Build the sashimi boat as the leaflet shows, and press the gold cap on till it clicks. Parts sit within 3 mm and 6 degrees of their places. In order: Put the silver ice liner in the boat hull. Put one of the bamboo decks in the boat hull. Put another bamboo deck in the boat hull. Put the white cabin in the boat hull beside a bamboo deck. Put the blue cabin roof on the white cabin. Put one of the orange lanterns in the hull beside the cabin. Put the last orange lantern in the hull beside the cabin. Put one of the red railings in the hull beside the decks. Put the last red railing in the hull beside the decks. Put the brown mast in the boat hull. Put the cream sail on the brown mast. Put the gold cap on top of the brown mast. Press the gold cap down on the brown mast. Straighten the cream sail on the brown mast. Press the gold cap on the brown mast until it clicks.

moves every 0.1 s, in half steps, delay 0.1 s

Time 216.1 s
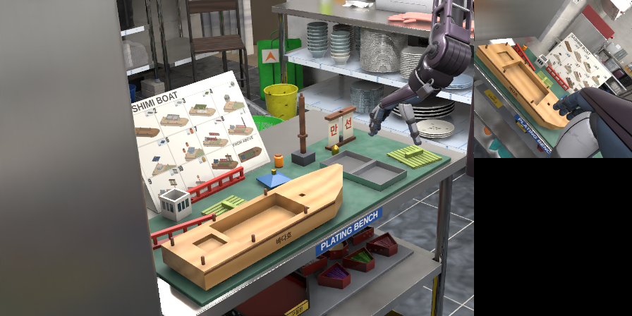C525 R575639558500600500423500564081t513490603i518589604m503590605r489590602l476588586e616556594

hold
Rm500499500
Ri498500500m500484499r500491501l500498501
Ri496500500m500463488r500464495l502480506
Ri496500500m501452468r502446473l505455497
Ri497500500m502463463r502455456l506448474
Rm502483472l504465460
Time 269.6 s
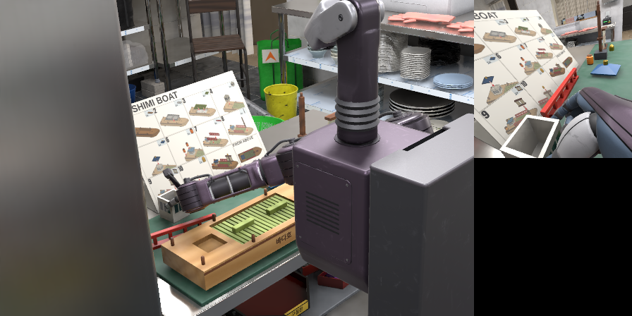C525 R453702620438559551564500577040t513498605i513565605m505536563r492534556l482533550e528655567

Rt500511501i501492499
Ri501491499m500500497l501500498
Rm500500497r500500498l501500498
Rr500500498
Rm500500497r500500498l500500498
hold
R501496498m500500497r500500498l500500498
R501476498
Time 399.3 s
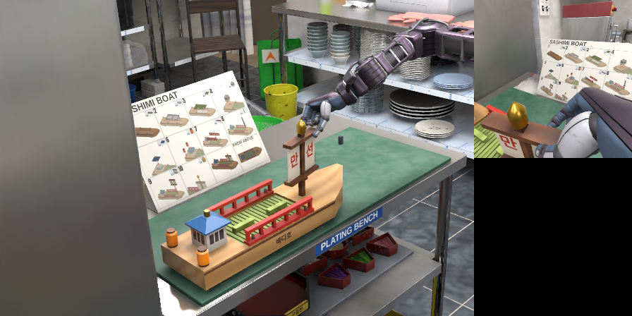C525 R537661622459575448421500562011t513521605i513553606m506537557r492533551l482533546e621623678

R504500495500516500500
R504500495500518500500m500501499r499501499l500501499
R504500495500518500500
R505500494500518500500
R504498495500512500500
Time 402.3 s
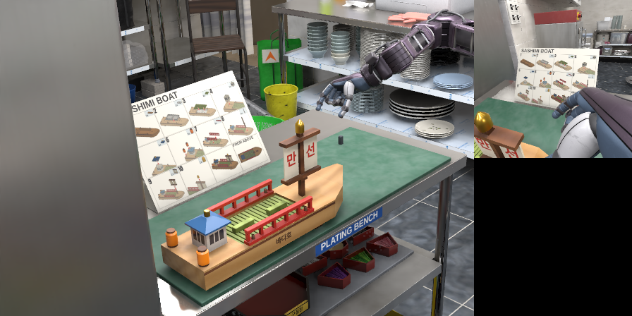C525 R553652635448572454433499575041t513503605i513576605m505536562r492534555l482533550e634620686

R551500542
R532500526
R514500509500500500500
hold
hold
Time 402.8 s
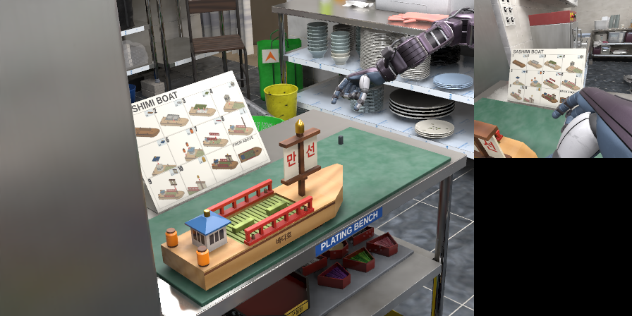C525 R562652643447571453433500575041t513503605i513576605m505536562r492534555l482533550e650621692

hold
R490498490t500508500i500490500
R480498480t500511500i500489500
R465498466i500495500
R455498456498500501500t500502500i500496500e441492481
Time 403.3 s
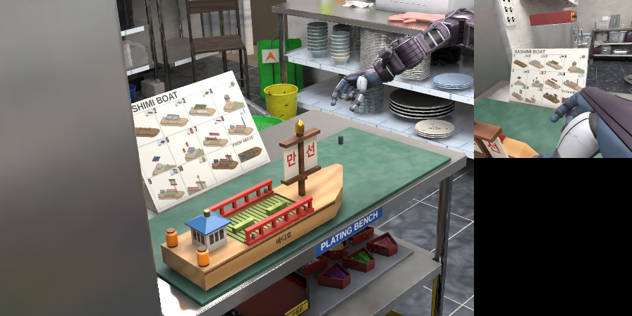C525 R560652640447571453433500575029t513510605i513567605m505536562r492534555l482533550e647621691

R440496442t500502500
R429494431500500503500t500499500
R423494425500500503500t500506499i500493499m500500499r500500498l500500498
R423496425498500504500t500502500i500498500m501500500r500501500l500499500
R434496434t500501500i500501500r500500501e426498447
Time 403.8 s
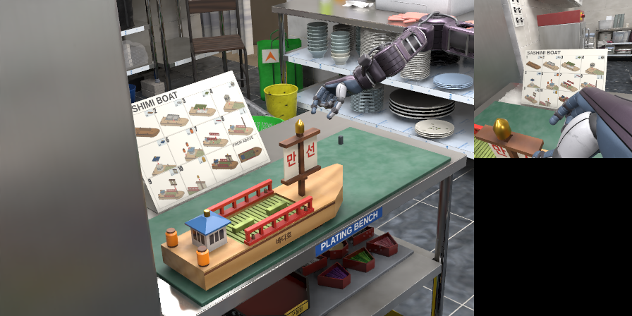C525 R542651624446569452433500574021t513515604i513562605m505536562r492534554l482533549e623621680

R447496445m500500501r500500501l500500501
R459498458498500501500
R469504468
R480514480
R492518489
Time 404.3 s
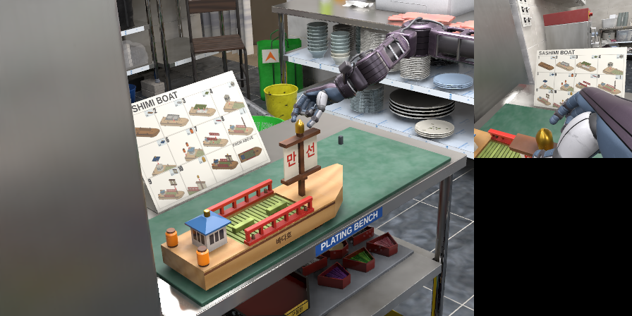C525 R532651615446568451433500574024t513514605i513565605m505536562r492534555l482533550e614621672

R498514494
hold
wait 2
Rt500506500i500495500
hold
hold
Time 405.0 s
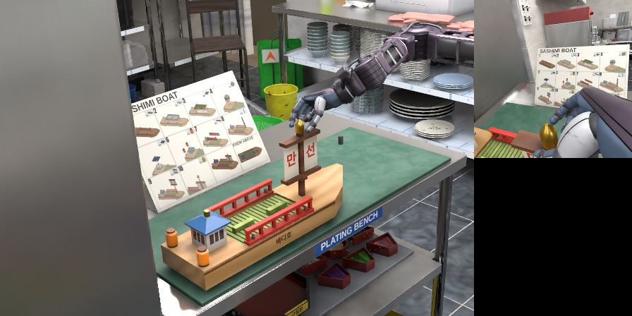C525 R531654614446568451433500574021t513516605i513563605m505536562r492534555l482533550e613623671

Rt500505500i500495500
Rt500504500
Rt500505500i500495500
Rt500505500i500495500
Rt500505500i500495500
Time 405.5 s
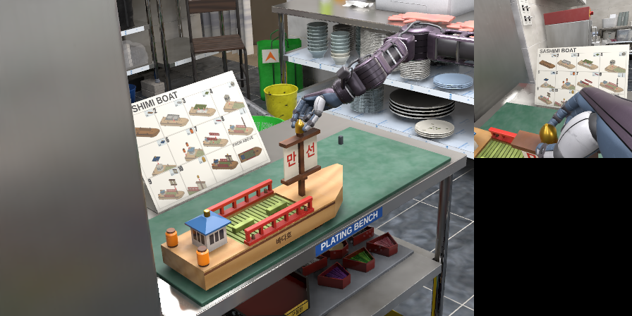C525 R531654614446568451433500574011t513523605i513557605m505536562r492534555l482533550e613623671

Rt500502499i500498499
Rt500506498i500494498m500500499r500500499l500500499
Rt501508498i501493498m500500497r500500497l501500498
Rt501508498i501493498
R500496497m500500497l501500498
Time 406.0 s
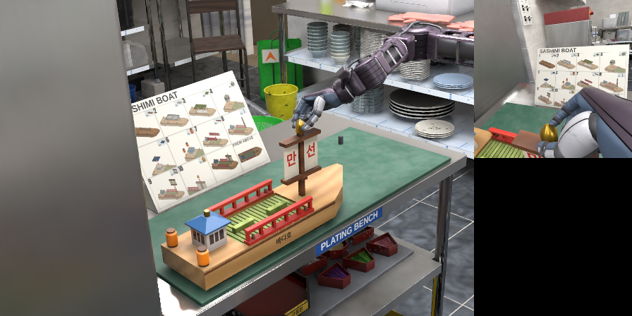C525 R531654614446568451433500574008t513525604i513555605m505537561r492534554l482533549e613623671

R500494497i501493498m500500497r500500498l500500498
R500492497r500500498l500500498
R502490496
Rm500500497r500500498l500500498
hold
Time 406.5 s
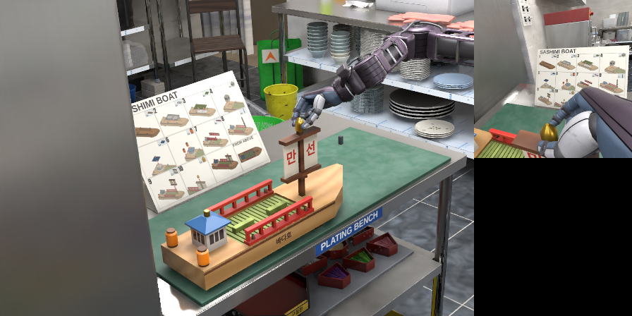C525 R531652614446568451433500574008t513525604i513555605m505537557r492534551l482533546e613622671

R502498499
hold
Rm500501499r500501499l500501499
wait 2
R499502496500498500500
R499506496500494500500r500501499
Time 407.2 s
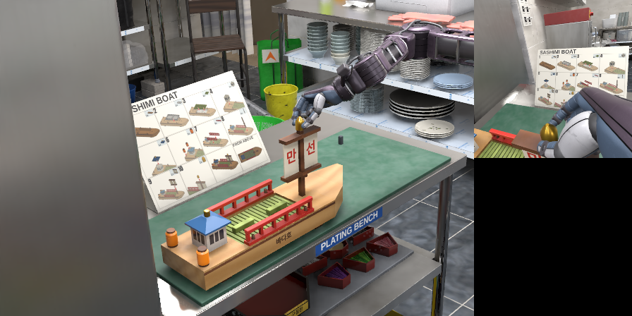C525 R531652614446568451433500574008t513525604i513555605m505538554r492534549l482534544e613622671

R499508496500492500500
R500508497501492502500
hold
R502502496
hold
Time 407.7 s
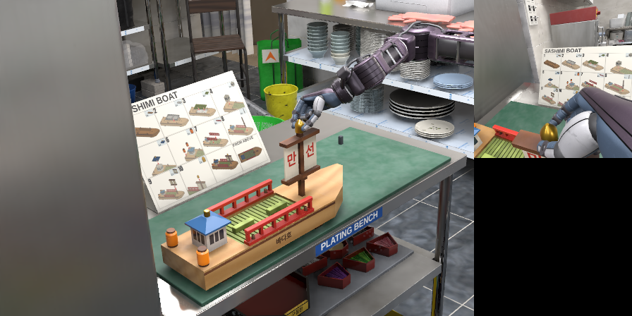C525 R531654614448568449429500571008t513525604i513555605m505538554r492535548l482534544e614623672

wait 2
Rt500503499i500496499
Rt499500500i500499500
Rt500498500i500502500
Rt500496500i500505500
Rt500488500i500511500m500500502r500500502l500500501
Rt500479500i500520500m500499505l501498502
Rt500482500i500516500m500499506r500499505l500499505
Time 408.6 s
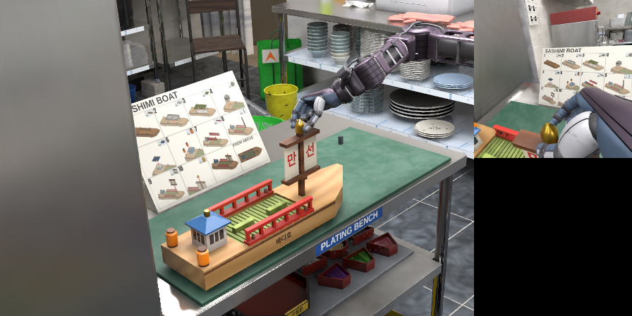C525 R531654614448568449429500571020t512518605i513563605m505537555r492535549l482534545e614623672

Rt500489500m500499505
Rm500500504r500499504
hold
Rl501500501
Rr500500501
R500488497
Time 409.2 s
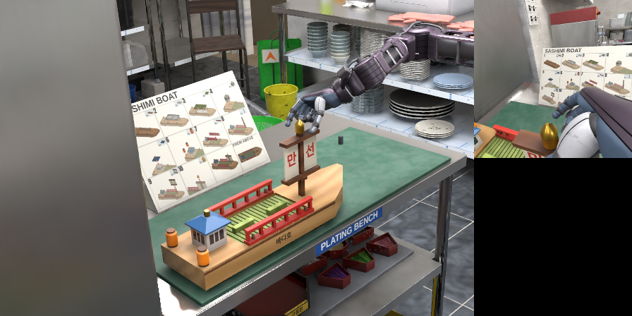C525 R531654614448568449429500571041t513503605i513576605m505537562r492534554l482533549e614623672

R500470497e499476498
R510458507e512466509
R531456525502500499500e530464527
R552470546e552480544
R566478563502500499500e574480557
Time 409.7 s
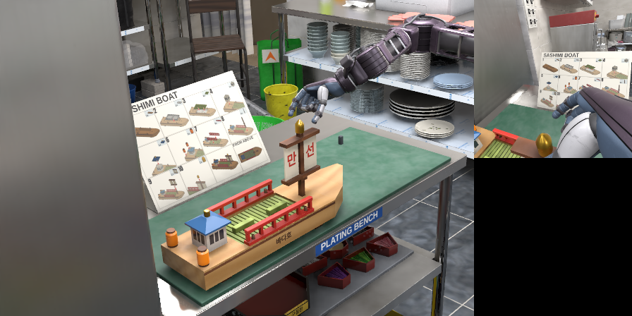C525 R535646617448569449430500571041t513503605i513576605m505537562r492534555l482533550e616619674

R574496570502500496500e586494559
R573496568e589496553
R564496560
R553500548503500498500
R537500533
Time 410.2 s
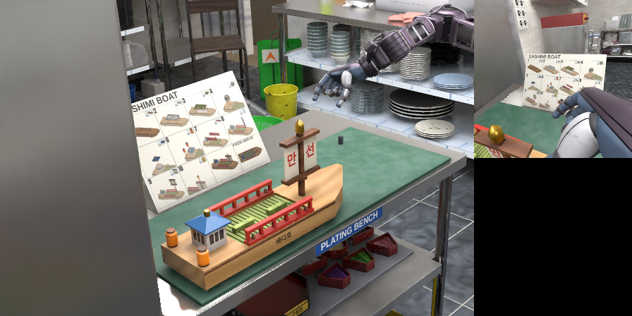C525 R551645634449570450430500571041t513503605i513576605m505537562r492534555l482533550e635616687

hold
R506500501
hold
R500498497
hold
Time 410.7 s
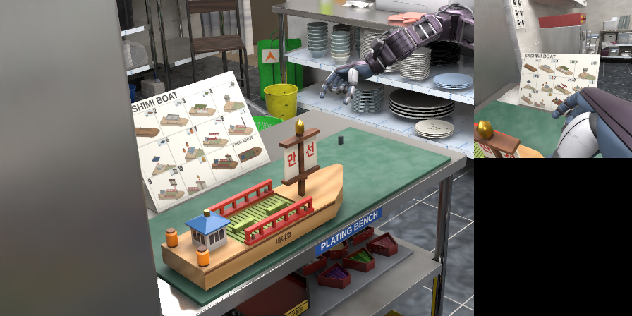C525 R554645637450571450430500571041t513503605i513576605m505537562r492534555l482533550e641617689

hold
hold
hold
hold
hold
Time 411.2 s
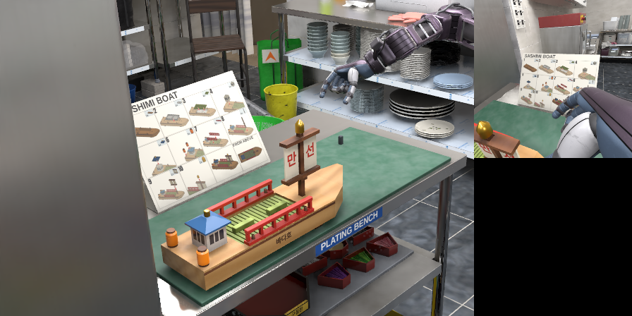C525 R555645637450571450430500571041t513503605i513576605m505537562r492534555l482533550e641617689

hold
hold
hold
hold
hold
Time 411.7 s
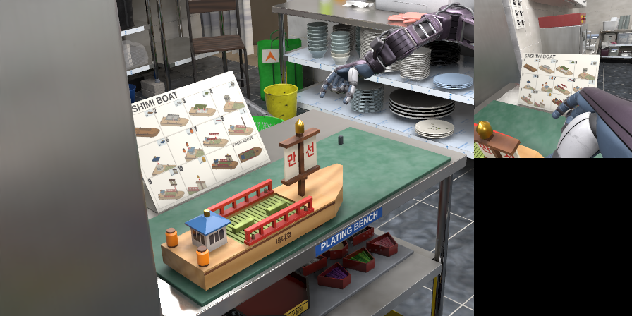C525 R555645637450571450430500571041t513503605i513576605m505537562r492534555l482533550e641617689

done
